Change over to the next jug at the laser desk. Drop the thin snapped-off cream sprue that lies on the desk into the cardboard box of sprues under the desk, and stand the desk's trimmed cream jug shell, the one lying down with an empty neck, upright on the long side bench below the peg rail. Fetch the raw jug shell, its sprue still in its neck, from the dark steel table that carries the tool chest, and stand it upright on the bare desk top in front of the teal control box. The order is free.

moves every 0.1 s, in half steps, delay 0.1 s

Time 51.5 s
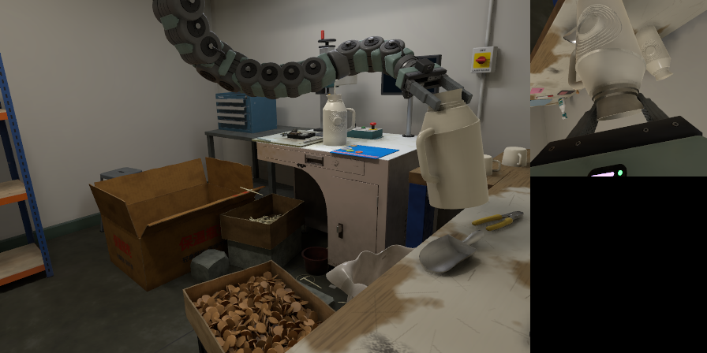C516 R607523454525544414597490523076e534504524

B497451477
B497456479
B497461482
B498467485
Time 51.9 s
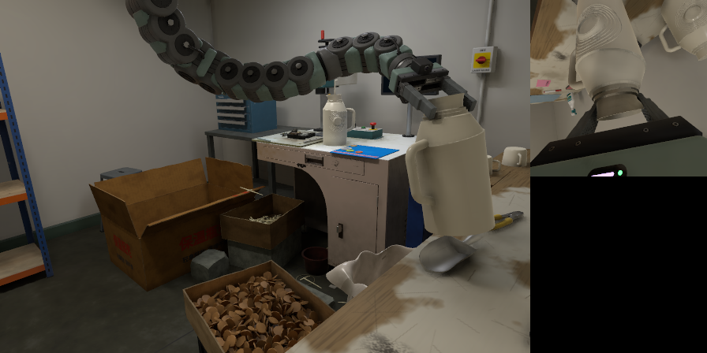C516 R590523423519544412598491516076e523504499

B499473487
B499479490
B499485493
B500492496
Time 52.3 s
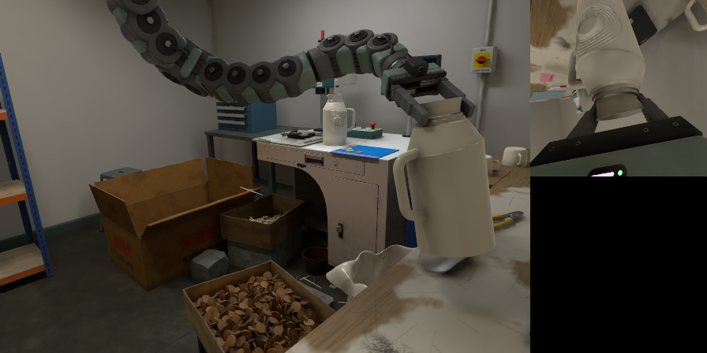C516 R580523407516543411599491513076e516504486

hold
hold
hold
hold
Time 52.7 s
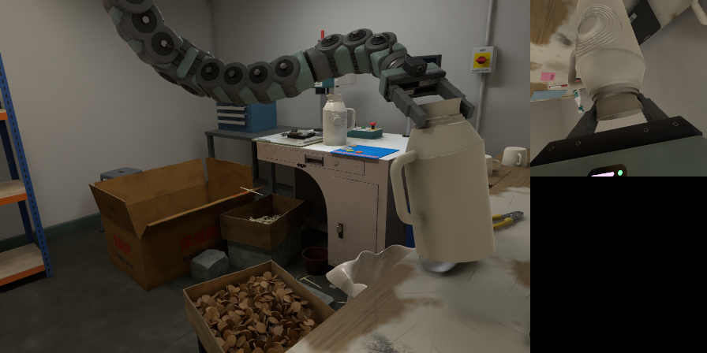C516 R579523405515544411599490512076e516504486

hold
R491502478502502501500
R482508453505504503500
R468518428510506505500
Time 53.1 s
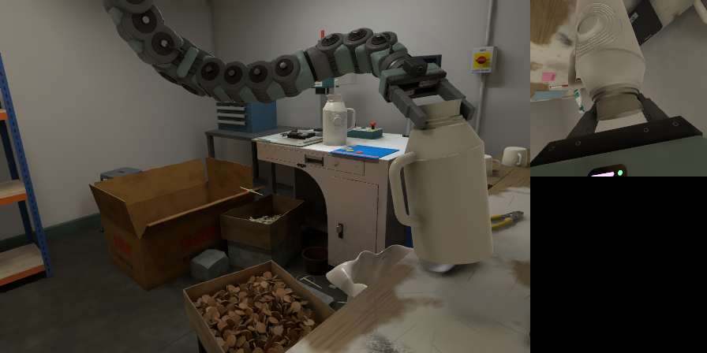C516 R576525398513546412599492510076e516503483

R455532415512508507500
R454542405515510508500
R461548405517510509500
R480548420517508509500
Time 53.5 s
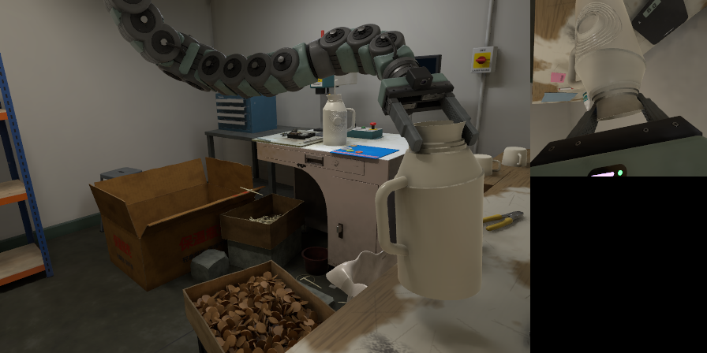C516 R568533380504555416600497503076e518497472

R492550438512506507500
R499548463507502504500
R502546485
R504538499
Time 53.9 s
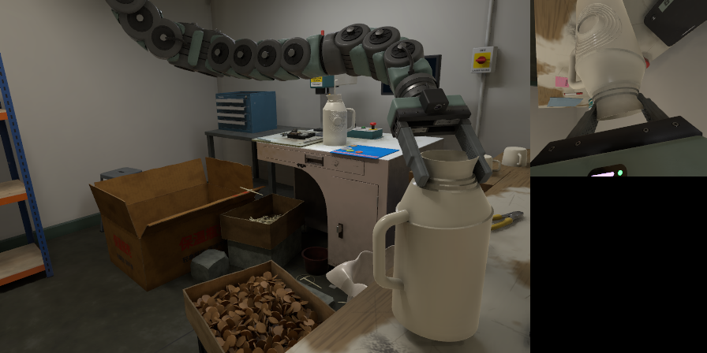C516 R567543371500560420600500500076e523495464

R502526501
R502520499
R500518500
R501510502
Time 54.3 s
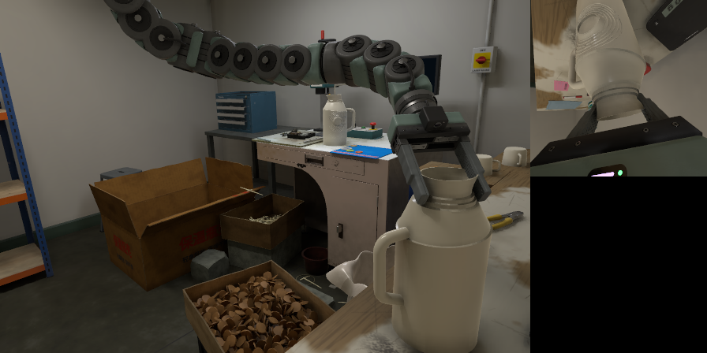C516 R568548371500559420600500500076e523498463

hold
R498506499
hold
hold
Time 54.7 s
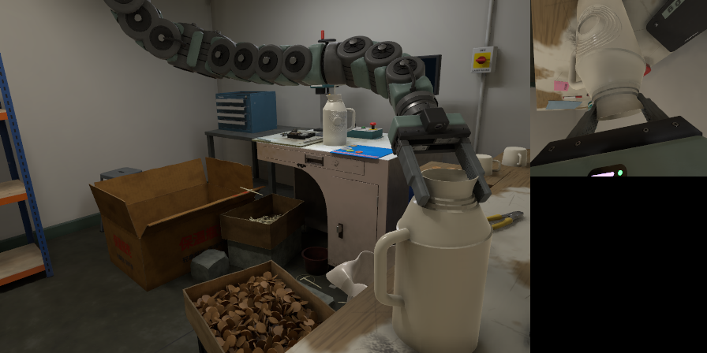C516 R568548371500560420600501500076e523498463

R498502499
R498500499502500499522
hold
hold
R500500500
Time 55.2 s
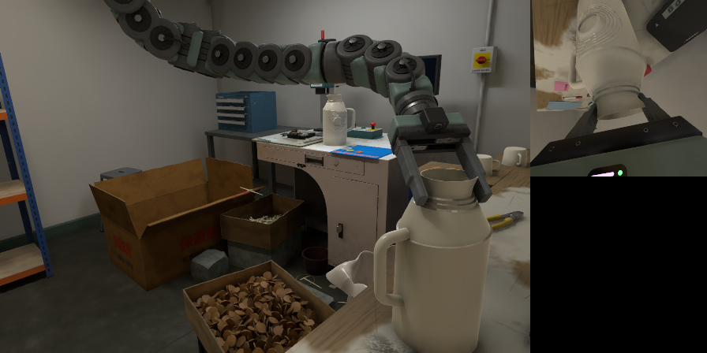C516 R567548371500560420600500500092e523497463

hold
hold
R499498502500500500512
R500484515
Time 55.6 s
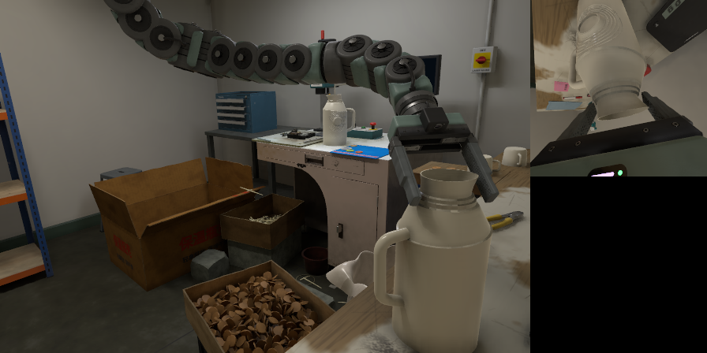C516 R567548371500560420600500500106e523497463

R502470533
R501452552
R499440565
R500430577
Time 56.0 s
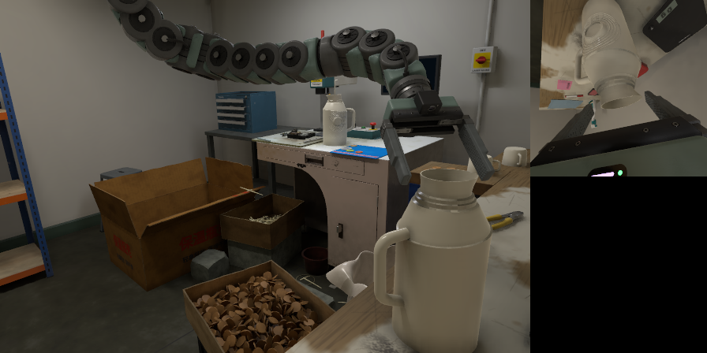C516 R567539381500561420600500501110e521495471

R502422583498502501500
R499434571
R499454551
R499474523
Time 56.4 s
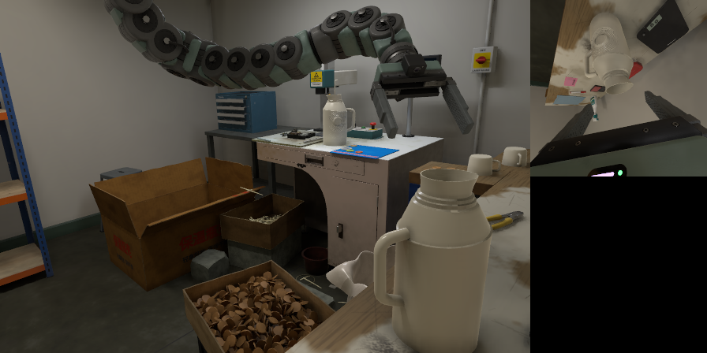C516 R568525396501560420600500501110e519492480

hold
R498500499
hold
hold
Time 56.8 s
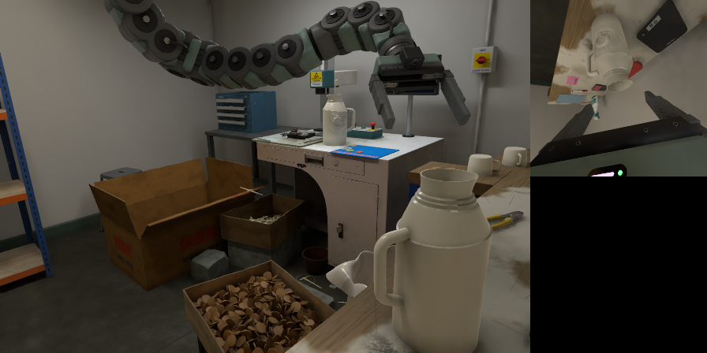C516 R567524397500560420600500500110e520492480

hold
hold
hold
hold
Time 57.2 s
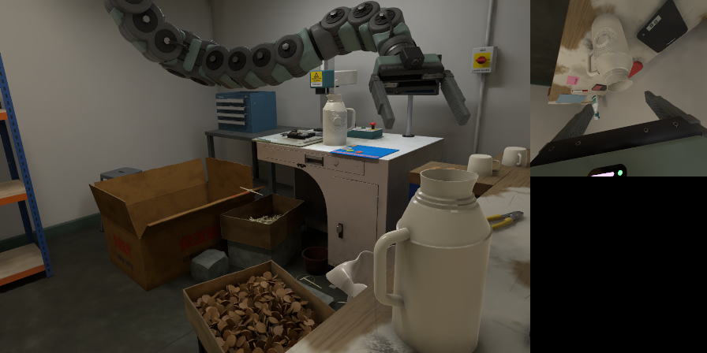C516 R567524397500560420600500500110e520492480

hold
hold
hold
hold
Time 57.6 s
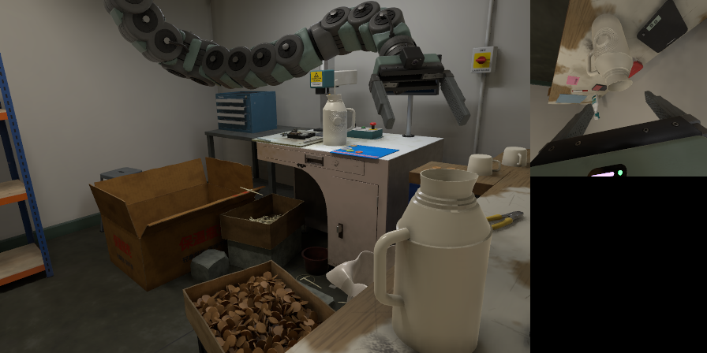C516 R567524397500560420600500500110e520492480

done
